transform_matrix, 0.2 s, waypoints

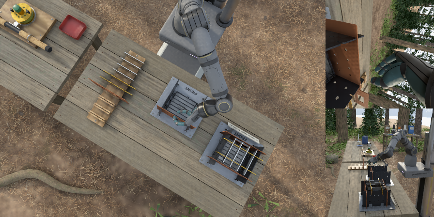R 510 199 977, 6 -78 -62, 100 8 0, 16, tips 13 25 104, 17 54 106, 3 54 105. Base. Camera 636 194 1919, -12 -7 -99, -50 86 0
matrix: -0.046 0.997 0.064 0.510 0.618 0.079 -0.783 0.199 -0.785 0.004 -0.619 0.977; gripper: 0.016; thumb: 0.013 0.025 0.104; index: 0.017 0.054 0.106; middle: 0.003 0.054 0.105
base: 0.000 0.000 0.000

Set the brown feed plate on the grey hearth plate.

matrix: -0.050 0.997 0.059 0.510 0.614 0.078 -0.785 0.199 -0.788 -0.003 -0.616 0.982; gripper: 0.017; thumb: 0.012 0.024 0.104
